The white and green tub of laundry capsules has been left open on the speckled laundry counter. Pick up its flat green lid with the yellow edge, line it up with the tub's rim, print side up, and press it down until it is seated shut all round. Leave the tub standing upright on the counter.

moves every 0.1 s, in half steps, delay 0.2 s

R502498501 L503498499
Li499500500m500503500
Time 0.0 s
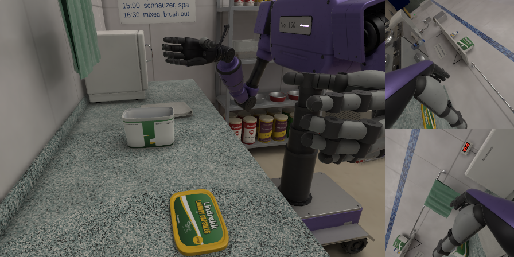C524 R500525538487484402401495514168t526482716i537682718m507683719r478684713l451681680e594631667 L553531365402491516516499599168t526518716i537318718m507317719r478316713l451319680e695628442

R503498499 Li496500500m500534497r500518502l500504502
L504500501i493500499m501576474r501572489l503539511
Li492500499m503591433r503601448l510593492
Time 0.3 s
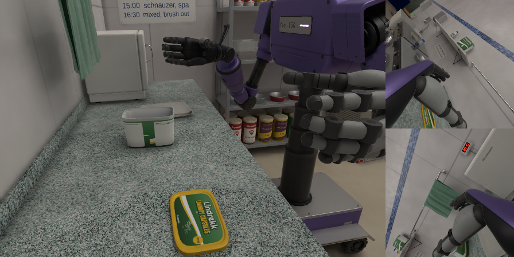C524 R499525538487484402401495514168t526482716i537682718m507683719r478684713l451681680e594631667 L553531365402491516516499599168t526518716i537318718m507318719r478316713l451319680e695628442

Li494499499m503562427r504582408l513603442
L503498499m503524452r504535428l508561421
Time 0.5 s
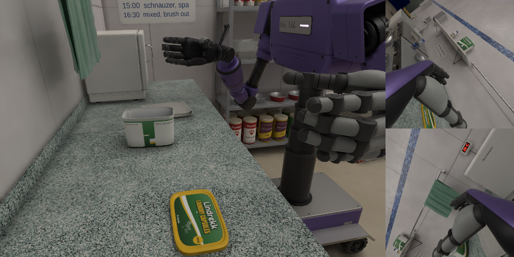C524 R499525538487484402401495514168t526482716i537682718m507683719r478684713l451681680e594631667 L553531365402491516516499599152t526519716i532318718m507362712r478349713l452333686e695628442

Li499500500l502513442
Lm500501490l500498480
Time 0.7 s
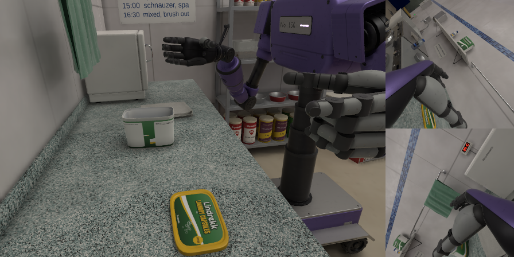C524 R499525538487484402401495514168t526482716i537682718m507683719r478684713l451681680e594631667 L553531365402491516516499599124t526519716i527317717m510419654r481425655l461420665e696628442

Lm500500492r500500496l501500496
L502500501t500497501i500511502r500498493l501499496
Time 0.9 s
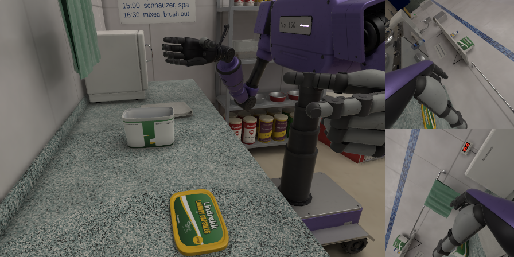C524 R499525538487484402401495514168t526482716i537682718m507683719r478684713l451681680e594631667 L553531365402492516516499599122t526519716i527317717m511424638r482431623l463434613e695628442

L490502508493502495500t500489501i500519502
L473504518486504488500t500489501i500516501r500499497
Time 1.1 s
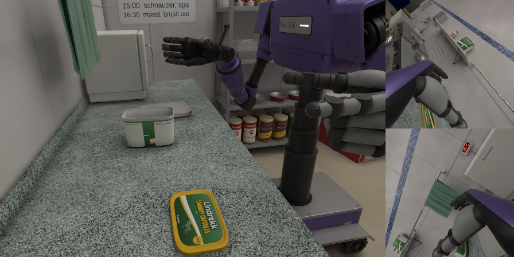C524 R499525538487484402401495514168t526482716i537682718m507683719r478684713l451681680e594631667 L553531365402491516516499599122t526519716i527317717m511424632r482431622l463433609e695628442

L456508528481508482500t500488500i500512500
L447512534477508477500t500488500i500513500
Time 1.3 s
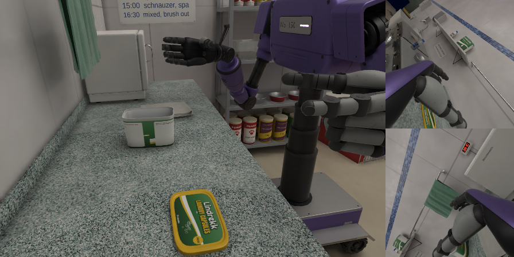C524 R500525538487484402401495514168t526482716i537682718m507683719r478684713l451681680e594631667 L552532366402493517517501599110t526514717i527330719m511424630r483430616l463432605e695628441

L443514536476508474500t500487500i500513500
L445516538475508473500t500487500i500512500
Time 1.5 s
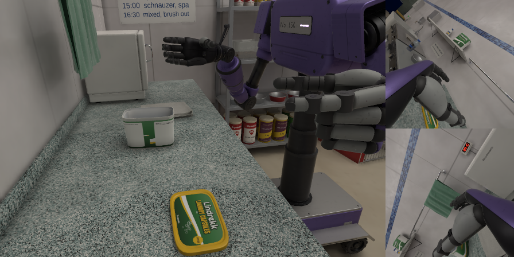C524 R499525538487484402401495514168t526482716i537682718m507683719r478684713l451681680e594631667 L547533369402501520520507598098t527506718i527338719m511424630r483430616l463432605e696626435

L449516535475508473500t500488500i500511500
L453516533475508473500t500488500i500505500
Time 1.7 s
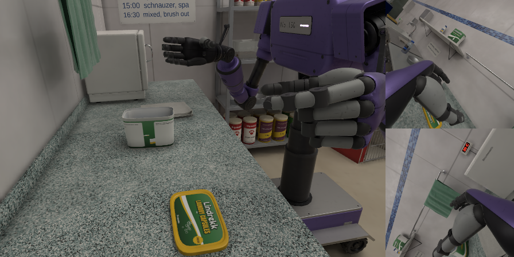C524 R499525538487484402401495514168t526482716i537682718m507683719r478684713l451681680e594631667 L540536373403512522523513596084t526497718i527348719m511424630r483430616l463432605e694624427

L455516530474508475500t500489500i500504500
L456516525474508475500t500498500i500504500m500500499r500500499l500500499
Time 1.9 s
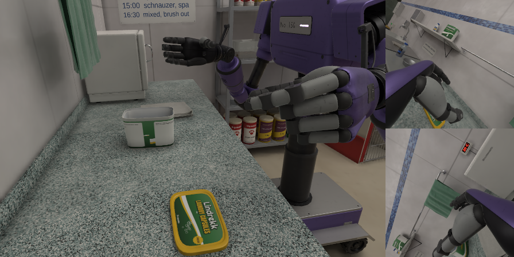C524 R499525538487484402401495514168t526482716i537682718m507683719r478684713l451681680e594631667 L534539377405523523528520594073t526489718i527356719m511424630r483430616l463432605e693620419

L458518522475510473500t501489500i501516499m500500496r500500496l500499496e466436394
L460518519475510473500t499500500i500501500m500500501r499500500l500500499e467428392
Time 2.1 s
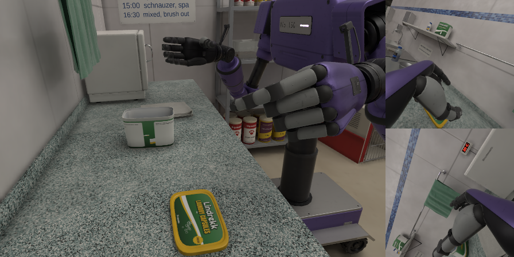C524 R499525538487484402401495514168t526482716i537682718m507683719r478684713l451681680e594631667 L529541380409535522532526591064t526481718i527358719m511424630r483430616l463432605e691616410

L464516517474510475500t499498500i499495500m500500502r500500501l501500501
L467516513474510475500m500500502r500500502
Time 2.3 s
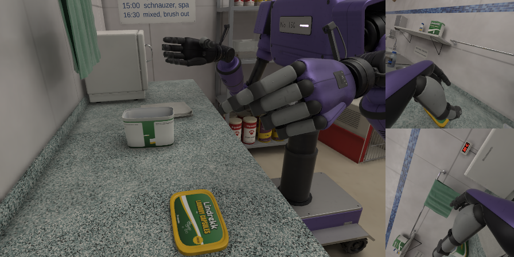C524 R499525538487484402401495514168t526482716i537682718m507683719r478684713l451681680e594631667 L524544383414546521538531587058t527479718i527365719m511424628r483430614l463432603e689610400

L469518510474508475500
L472518510474508475500
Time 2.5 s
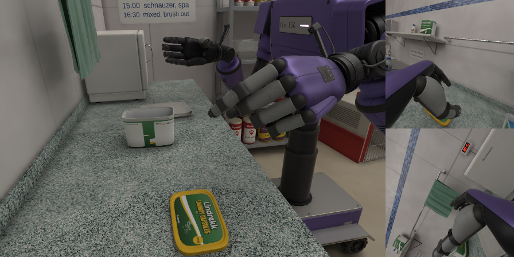C524 R499525538487484402401495514168t526482716i537682718m507683719r478684713l451681680e594631667 L520547384419556519544536582058t526477718i527362719m511424630r482430615l463432604e687603391

L474516506474510475500
L476518503476510474500
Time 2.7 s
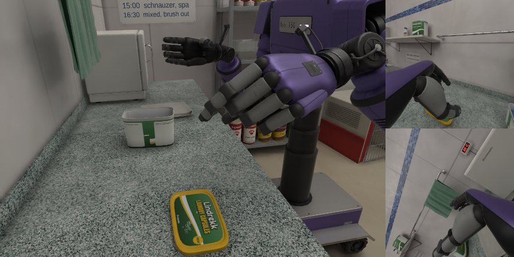C524 R499525538486484402401495514168t526482716i537682718m507683719r478684713l451681680e594631667 L517550385426565515550539577059t526477718i526360719m511424630r483430615l463432604e683595382

L478520500476510474500e456390423
L480520498475510476500
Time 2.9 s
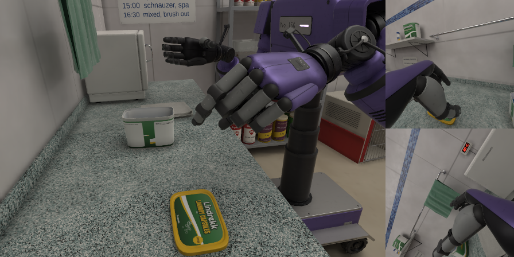C524 R499525538486484402401495514168t526482716i537682718m507683719r478684713l451681680e594631667 L514553386433573510556542571059t526477718i526360719m511424630r483430615l463432604e680586374

L483520496475510476500
L486520493475508476500
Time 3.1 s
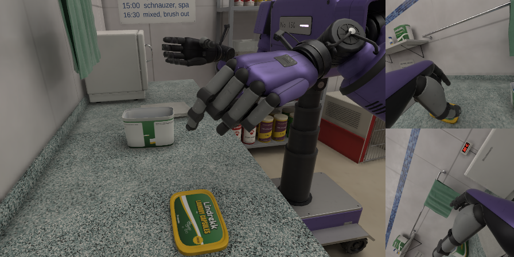C524 R499525538486484402401495514168t526482716i537682718m507683719r478684713l451681680e594631667 L511556386441581505563542566059t526477718i526360719m511424630r483430615l463432604e677575366

L490518490478508480500
L495516489481508482500e462424471
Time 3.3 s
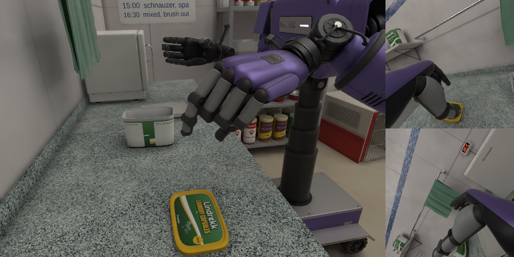C524 R499525538486484402401495515168t526482716i537682718m507683719r478684713l451681680e595631667 L509559385449586499569541559059t526477718i526360719m511424630r483430615l463432604e673564360

L499516487484506484500e462450481
L496514485483506486500e455480491
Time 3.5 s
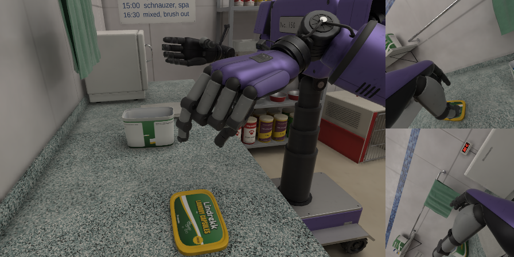C524 R499525538486484402401495515168t526482716i537682718m507683719r478684713l451681680e595631666 L508562384458590492574540554059t526477718i526360719m511424630r483430615l463432604e670552355

L494516488484508484500e442522504
L494518488484508484500e432548514
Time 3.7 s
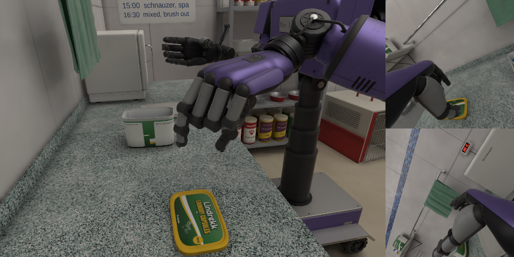C524 R500525538486484402401495514168t526482716i537682718m507683719r478684713l451681680e595631667 L508564382464592486578538550059t526477718i526360719m511424630r483430615l463432604e667545352

L490522486481510482500e429548515
L490524483476510479500
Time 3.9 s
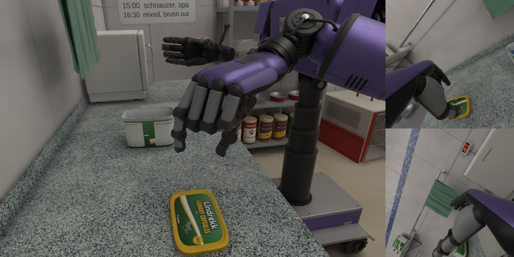C524 R499525538486484402401495515168t526482716i537682718m507683719r478684713l451681680e595631667 L507566380470593480582536545059t526477718i526360719m511424630r483430615l463432604e662545352

L491526482476510479500
L490526479476510479500
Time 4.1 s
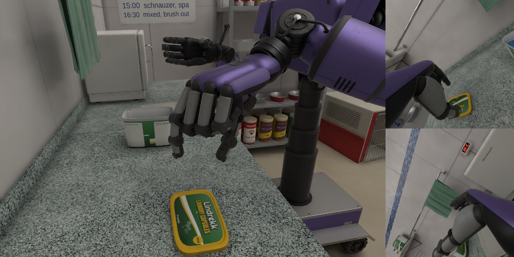C524 R500525538486484402401495514168t526482716i537682718m507683719r478684713l451681680e594631667 L506569378477594474586532540059t526477718i526360719m511424630r483430615l463432604e657548353

L493528475476510479500
L493530475476508479500
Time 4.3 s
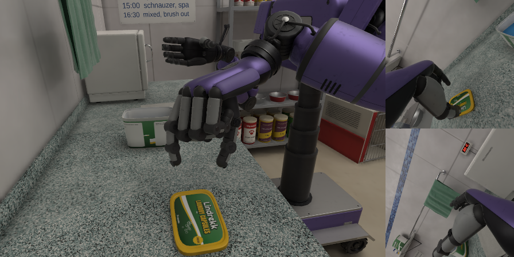C524 R499526538486484402401495515168t526482716i537682718m507683719r478684713l451681680e594632666 L505571375485593466590527534059t526477718i526360719m511424630r483430615l463432604e651549354

L493532475474508477500
L493532475474510477500
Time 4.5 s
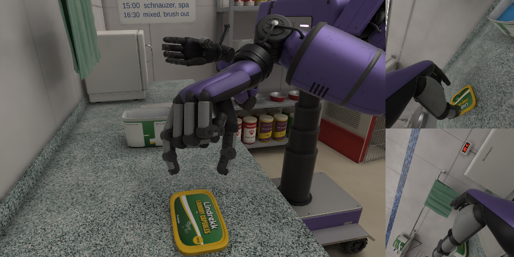C524 R500525538486484402401495514168t526482716i537682718m507683719r478684713l451681680e594631667 L505574372492590457593521529059t526477718i526360719m511424630r483430615l463432604e645551355

L491532474475510476500
L491532474476508479500
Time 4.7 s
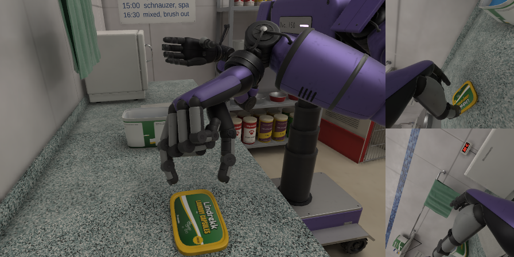C524 R499525538486484402401495514168t526482716i537682718m507683719r478684713l451681680e594631667 L504578368500586449596515524059t526477718i526360719m511424630r483430615l463432604e640553356

L492530480481506485500
L494524488487506491500
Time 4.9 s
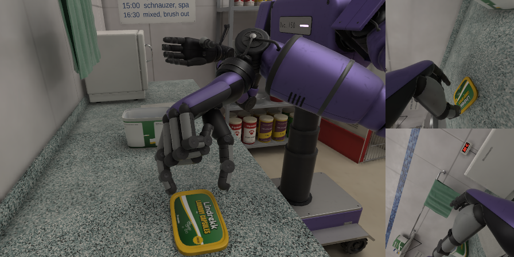C524 R500525538487484402401495514168t526482716i537682718m507683719r478684713l451681680e594631667 L503581365506580441598507520059t526477718i526360719m511424630r483430615l463432604e636554357

L496516495495504497500
L497510498
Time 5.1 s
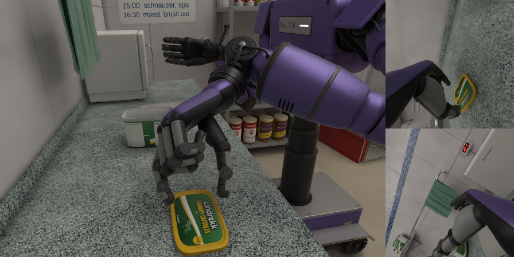C524 R499525538486484402401495514168t526482716i537682718m507683719r478684713l451681680e594631667 L502584363510576436598502518059t526477718i526360719m511424630r483430615l463432604e632555358

L498504499
L502502501
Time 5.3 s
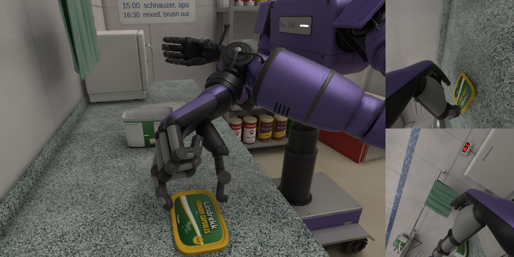C524 R499525538487484402401495514168t526482716i537682718m507683719r478684713l451681680e594631667 L501586361512573432599499516059t526477718i526360719m511424630r483430615l463432604e631556359

hold
hold
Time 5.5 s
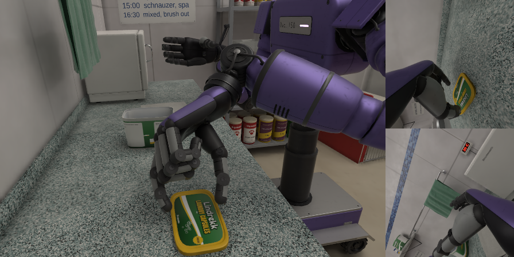C524 R499525538487484402401495514168t526482716i537682718m507683719r478684713l451681680e594631667 L501587361512573433599499516059t526477718i526360719m511424630r483430615l463432604e631557359

hold
hold
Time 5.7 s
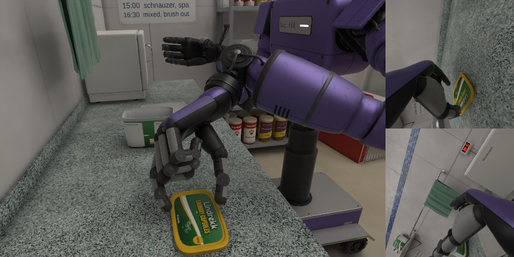C524 R499525538487484402401495514168t526482716i537682718m507683719r478684713l451681680e594631667 L501587361511573433599500516059t526477718i526360719m511424630r483430615l463432604e632557359

L503498499
hold
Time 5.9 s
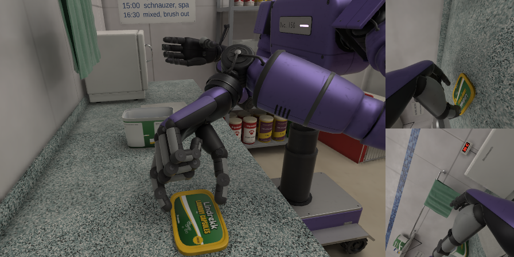C524 R499525538487484402401495514168t526482716i537682718m507683719r478684713l451681680e594631667 L501587361511573433599500516059t526477718i526360719m511424630r483430615l463432604e632557359

L506496499
hold
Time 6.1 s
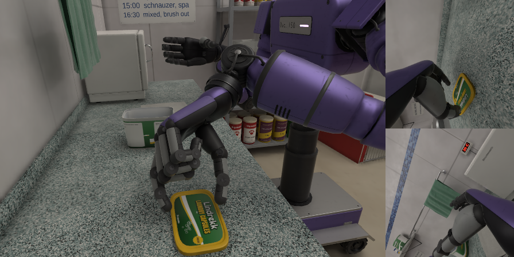C524 R499525538487484402401495514168t526482716i537682718m507683719r478684713l451681680e594631667 L501587361511573433599500516059t526477718i526360719m511424630r483430615l463432604e632557359

hold
hold
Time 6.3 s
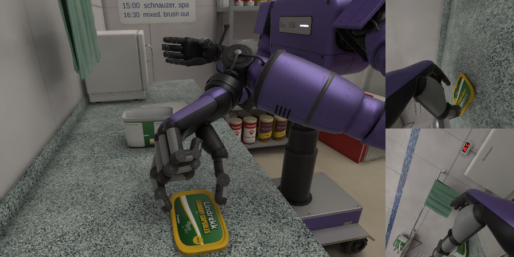C524 R499525538487484402401495514168t526482716i537682718m507683719r478684713l451681680e594631667 L501587361511573433599500516059t526477718i526360719m511424630r483430615l463432604e632556359

hold
L503502502
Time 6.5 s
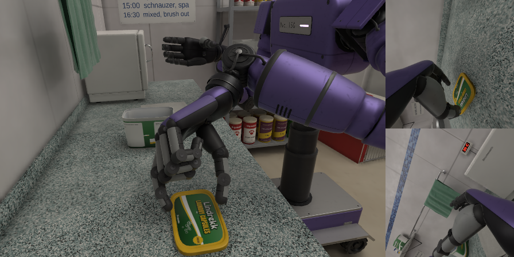C524 R500525538487484402401495514168t526482716i537682718m507683719r478684713l451681680e594631667 L501587361511573433599500516059t526477718i526360719m511424630r483430615l463432604e632556359

L504504501
L504508501
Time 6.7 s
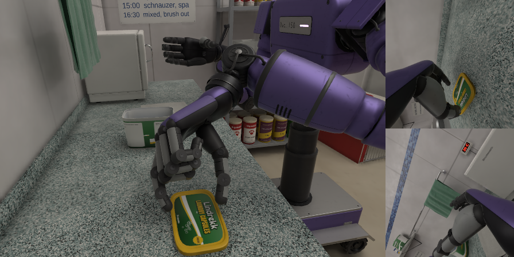C524 R499525538487484402401495514168t526482716i537682718m507683719r478684713l451681680e594631667 L501587361511573433599500516059t526477718i526360719m511424630r483430615l463432604e632556359

L506508499
L506506502
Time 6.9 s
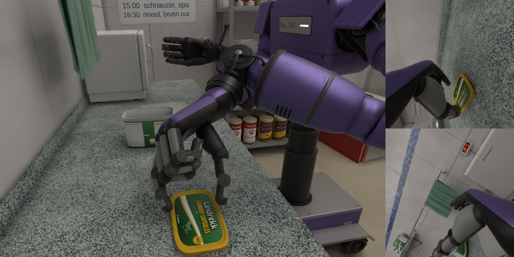C524 R499525538487484402401495514168t526482716i537682718m507683719r478684713l451681680e594631667 L501588361511573433599500516059t526477718i526360719m511424630r483430615l463432604e633557359

L506506502
L506508502
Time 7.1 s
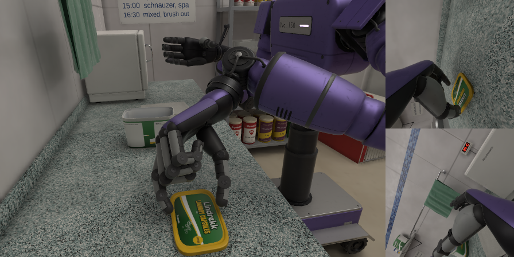C524 R499525538487484402401495514168t526482716i537682718m507683719r478684713l451681680e594631667 L502589361511573433599500516059t526477718i526360719m511424630r483430615l463432604e633557359

L506508499
L504508501
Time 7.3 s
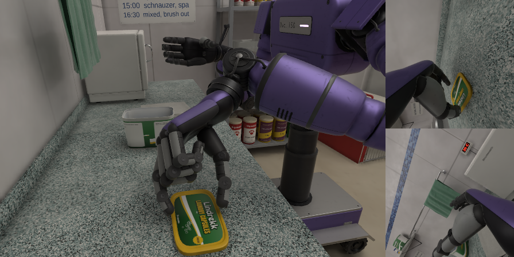C524 R499525538487484402401495514168t526482716i537682718m507683719r478684713l451681680e594631667 L502590361511573433599500516059t526477718i526360719m511424630r483430615l463432604e634557359

L503506499
L503506499
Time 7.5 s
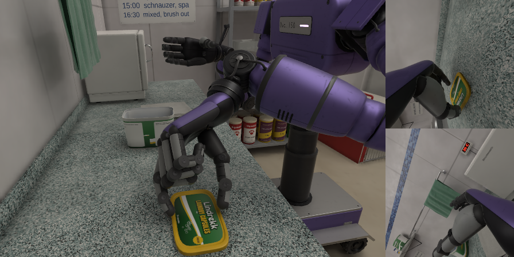C524 R499525538487484402401495514168t526482716i537682718m507683719r478684713l451681680e594631667 L502591361511573433599500516059t526477718i526360719m511424630r483430615l463432604e634557359

L503506499
L502508501
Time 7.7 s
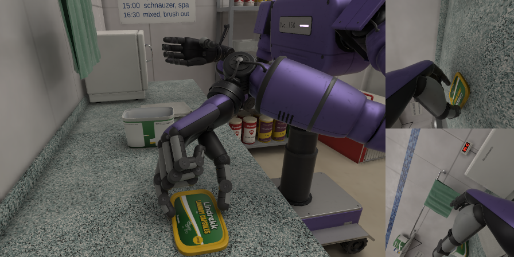C524 R499525538487484402401495514168t526482716i537682718m507683719r478684713l451681680e594631667 L502592361511573433599500516059t526477718i526360719m511424630r483430615l463432604e634557359

L502508501
L503508499
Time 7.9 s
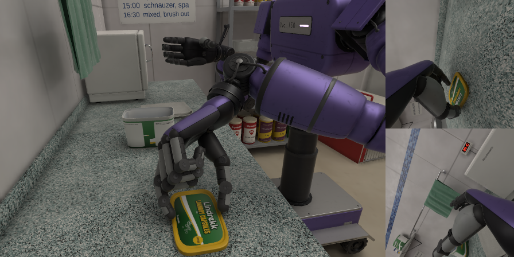C524 R499525538487484402401495514168t526482716i537682718m507683719r478684713l451681680e594631667 L502593361511573433599500516059t526477718i526360719m511424630r483430615l463432604e635558359

R502498501 L502498501t501500500
L503496499t502500500
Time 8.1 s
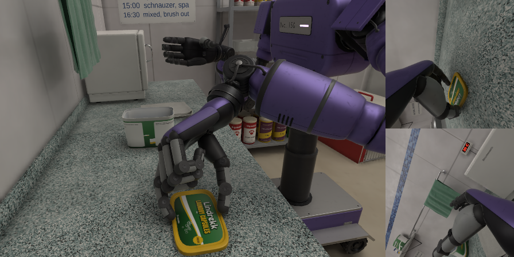C524 R499525538487484402401495514168t526482716i537682718m507683719r478684713l451681680e594631667 L502594361511573433599500516059t525477718i526360719m511424630r483430615l463432604e635558359

L503498499
Li501499501
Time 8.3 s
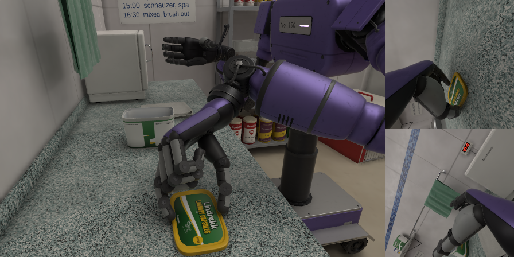C524 R500525538487484402401495514168t526482716i537682718m507683719r478684713l451681680e594631667 L502594362511573433599500516059t525477718i526360719m511424630r483430615l463432604e635558359

hold
hold
